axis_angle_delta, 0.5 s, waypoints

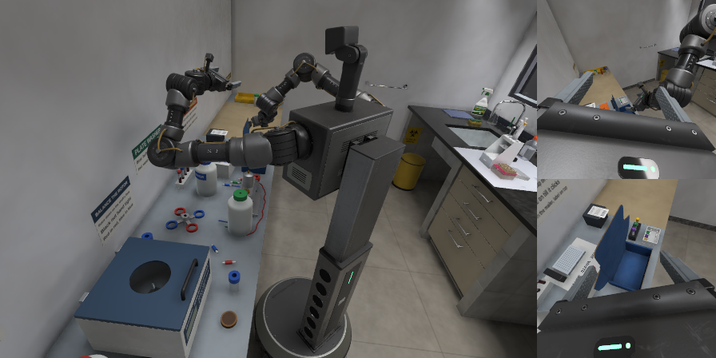R 654 -105 337, 74 -32 -60, -27 -95 17, 110. L 549 159 643, 41 -91 -7, -87 -37 -32, 110. Base. Camera -494 785 940, 63 -55 -56, -62 -78 7

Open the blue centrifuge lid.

right position: -0.1 0.1 0.1
left position: -0.1 0.1 0.0
base: 0.0 0.0 16.1
